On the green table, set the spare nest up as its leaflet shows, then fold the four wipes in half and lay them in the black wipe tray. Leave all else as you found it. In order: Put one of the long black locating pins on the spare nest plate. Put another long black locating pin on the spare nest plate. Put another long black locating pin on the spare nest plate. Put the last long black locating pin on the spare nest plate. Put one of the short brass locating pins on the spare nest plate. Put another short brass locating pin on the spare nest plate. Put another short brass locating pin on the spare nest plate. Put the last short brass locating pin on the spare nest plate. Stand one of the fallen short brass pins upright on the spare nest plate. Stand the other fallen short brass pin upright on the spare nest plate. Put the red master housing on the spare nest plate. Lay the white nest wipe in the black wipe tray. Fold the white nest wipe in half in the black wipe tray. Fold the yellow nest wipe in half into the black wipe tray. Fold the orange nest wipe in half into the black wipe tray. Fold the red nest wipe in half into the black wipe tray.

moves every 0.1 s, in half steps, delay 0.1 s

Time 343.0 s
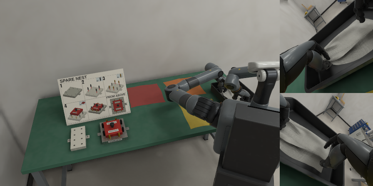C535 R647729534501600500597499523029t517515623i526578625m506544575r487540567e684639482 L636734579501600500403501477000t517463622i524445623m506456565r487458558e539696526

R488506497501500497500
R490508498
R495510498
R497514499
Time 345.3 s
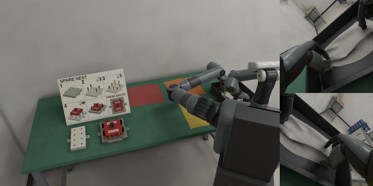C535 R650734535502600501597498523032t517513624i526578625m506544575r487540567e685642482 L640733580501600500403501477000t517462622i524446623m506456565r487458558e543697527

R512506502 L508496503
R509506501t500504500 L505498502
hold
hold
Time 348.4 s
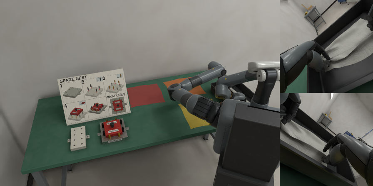C535 R648733534531595508592468522005t517530623i525560624m506543575r487540566e668643485 L642732580501600500403501477000t517462622i524446623m506456565r487458558e544696528

R496502500t501512496i499486495
Rt499497501i500507502m500500502r500500502
Ri501513504
Rt499492503i501513504
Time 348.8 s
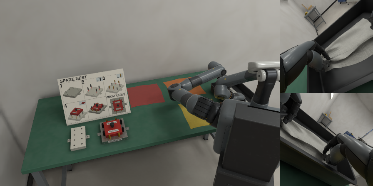C535 R648733534531595508592468522000t517535622i524555623m506543574r487540565e667643485 L642733580501600500403501477000t517462622i524446623m506456565r487458558e544697528

Ri500504501
Rt500497501i500502500
R499500498t500492501i500504500
R499498498t500491500
R500496500499500503500t500491500
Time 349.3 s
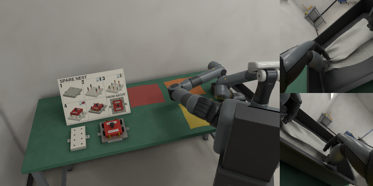C535 R648733534531595508592468522007t517531623i525564625m506544575r487540567e667643485 L642733580501600500403501477000t517462622i524446623m506456565r487458558e544696528

R502494499498500505500t500493500
R503490501499500507500t500497500
R503486501499500507500t500502500
R499488498497500508500t500503500
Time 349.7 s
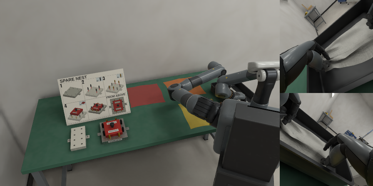C535 R648732534528596507593471522017t517522623i525567625m506544575r487540567e670642485 L642733580501600500403501477000t517462622i524446623m506456565r487458558e544697528

R495494498498500510500t500503500
R493500499498500510500
R493500499498500510500
R490502498498500510500
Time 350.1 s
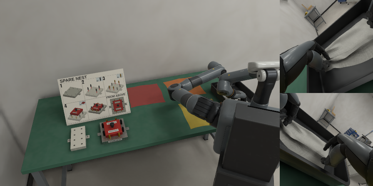C535 R646730533521598505595479523014t517525623i525567625m506544575r487540567e674641484 L642733580501600500403501477000t517462622i524446623m506456565r487458558e544697528

R490502498498500510500
R493504499499500507500
R495508498500500504500
R497512497499500503500e496502502
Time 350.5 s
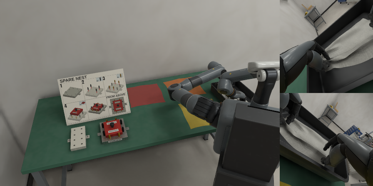C535 R644731533515599504596484523014t517525623i525567625m506544575r487540567e675641484 L642733580501600500403501477000t517462622i524446623m506456565r487458558e544697528

R497514499e494504502
R500512500e494504502
R502510499
R500506500500500500500
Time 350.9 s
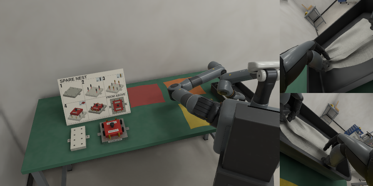C535 R644733533514599503596486523014t517526623i525567625m506544575r487540567e674642484 L642732580501600500403501477000t517462622i524446623m506456565r487458558e544696528

hold
hold
R500504500499500503500
R502506499499500507500
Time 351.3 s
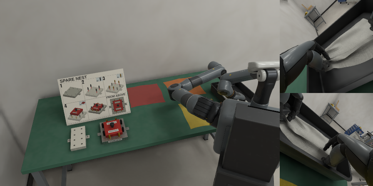C535 R644734533512599503597488523013t516527623i525567625m506544575r487540567e675642484 L642733580501600500403501477000t517462622i524446623m506456565r487458558e544696528

R502506499498500510500t501498501
R504506500497500512500
R504506500497500512500
R502506499498500510500t500497501
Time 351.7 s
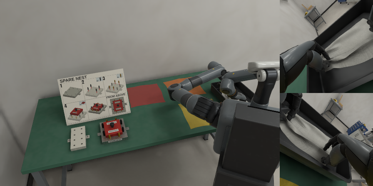C535 R644734533504600501597496523012t517527623i525567625m506544575r487540567e679642484 L642732580501600500403501477000t517462622i524446623m506456565r487458558e544696528

R500506500t500497501
Rt500496501
hold
hold
R503506501t500505500i500495500
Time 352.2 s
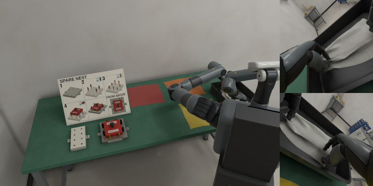C535 R644734533501600501597499523013t517527624i525567625m506544575r487540567e681642483 L642732580501600500403501477000t517462622i524446623m506456565r487458558e544696528

R504506500
R507506501t500506500i499495500
R507506501t500506500i499495500
R509506501t500506500i499495500
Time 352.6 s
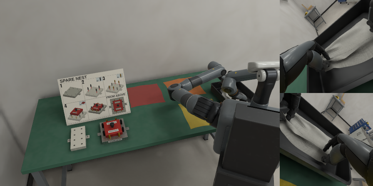C535 R645734533501600501597499523006t516531624i525562625m506544575r487540567e682642483 L642732580501600500403501477000t517462622i524446623m506456565r487458558e544696528

R509506501t500506500i499494500
R507506501t500507500i499494500
R507506501t500506500i499494500
R509506501t501507499i500494499
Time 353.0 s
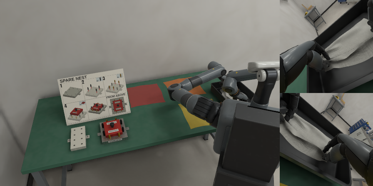C535 R646734534501600501597499523000t516537624i524556625m506544575r487540567e683642483 L642732580501600500403501477000t517462622i524446623m506456565r487458558e544696528

Rt501508499i500493498
R504506500t501505499i500493498
Rt501506498i500495498r500500499
Rt501510497i499491497m500500498r500500498
Rt502515495i499488495m500500497r500500497
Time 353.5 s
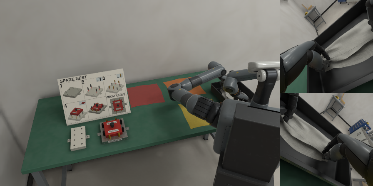C535 R647734534501600501597499523000t516538625i524553625m506544575r487540566e683642483 L642732580501600500403501477000t517462622i524446623m506456565r487458558e544696528

Rt502515495i499487495r500500497
Rm500500497r500500497
Rm500500497r500500497
Rm500500497r500500497
Rm500500497r500500497
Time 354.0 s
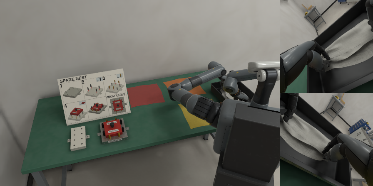C535 R647734534501600501597499523000t515539624i524553625m506544570r487540562e683642483 L642732580501600500403501477000t517462622i524446623m506456565r487458558e544696528

Rm500500497r500500497
Rm500500497
Rm500500497r500501498 Lt501497500
R502504499498500501500m500500497 Lt501494499i500505499m500499499
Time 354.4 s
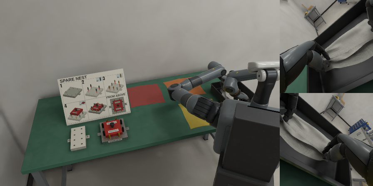C535 R647734534501600501597499523000t515539624i524553625m506544567r487540559e683642483 L642732580501600500403501477000t517462622i524446623m506456565r487458558e544696528

R502502499 L500498500i500506498
R504496498m500501498r500501499 L501494502t501494498m500499499r500499499
R504492498 L501488502t501493498i500507498m500500499
R504486498r500501499 L500486500
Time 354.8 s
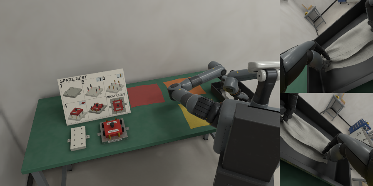C535 R648733534501600500597499523000t514540624i524552625m506544564r487542557e684641482 L642732581501600500403501477000t517461623i524446623m506455564r486457557e544696528

R504480498r500501499 L500484500
R504478500 L500482500t501492497i499507497
R504478500 L500482500
R504478500 L502482499
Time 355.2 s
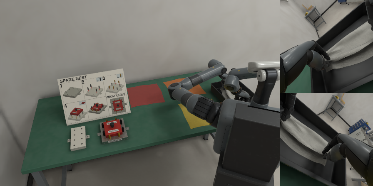C535 R648730534501600500597499523000t514540624i524552625m506545563r486543556e685639481 L642728581501600500403501477000t517462623i524447624m506455564r486457557e544695528

R504478500 L502480499
R504478500 L500480500
R504478500 L500482500
R504482500 L501484502
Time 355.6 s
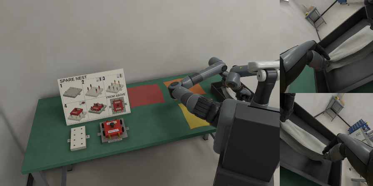C535 R649725534501600500597499523000t514540624i524552625m506545563r486543556e686637480 L642724581501600500403501477000t517462623i524447624m506455564r486457557e544693529

R502484499 L501486502
R502488499 L500490500
R502492499
L500498500
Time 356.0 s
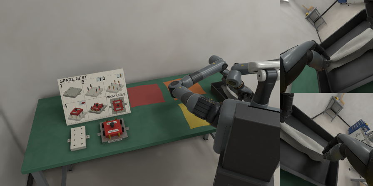C535 R650721534501600500597499523000t514540624i524552625m506545563r486543556e688635478 L642721581501600500403501477000t517462623i524447624m506455564r486457557e545692529

hold
hold
R500500500
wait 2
R500498500 L499498498
R500494500 L499494498
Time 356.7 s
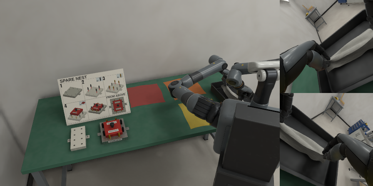C535 R650721534501600500597499523000t514540624i524552625m506545563r486543556e687635478 L642721581501600500403501477000t517462623i524447624m506455564r486457557e545692529

R499488498 L499490498
R499484498 L499484498
R499480498 L497480499
R499476498 L497474499
